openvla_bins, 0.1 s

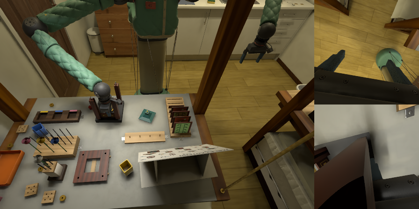R -305 54 1049, -3 63 78, 2 78 -63, 20. L 626 -296 1108, -3 63 78, -99 8 -10, 110. Base. Camera 937, 3 -63 -78

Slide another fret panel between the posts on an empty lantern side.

128 122 120 128 128 128 60 128 128 128 128 128 128 255 128 128 128
